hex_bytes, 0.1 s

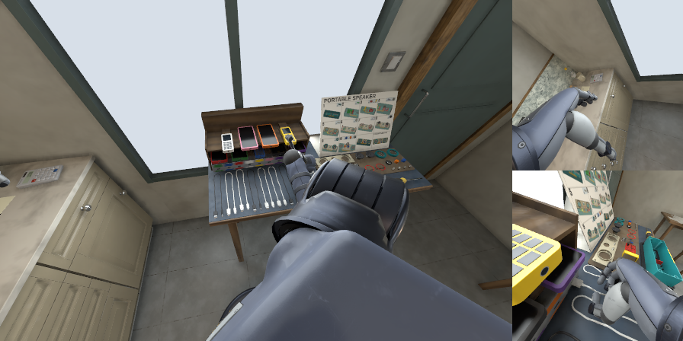R 232 662 596, -5 91 41, 97 -4 22, 8, tips 17 31 106, 18 64 108, 6 44 74, -10 41 66, -21 39 59. L -479 237 214, 0 100 0, 79 0 -61, 96, tips 15 12 123, 21 -106 124, 4 -106 125, -13 -107 122, -28 -104 102. Base. Head -53 50. Camera 691, 0 76 65, 100 0 0

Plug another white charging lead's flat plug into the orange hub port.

7AE7E07B88A180E695EA3800800800800800800800800800800800800800800800800800800800800800000800800800800800800800800800800800800800800800800800800800800
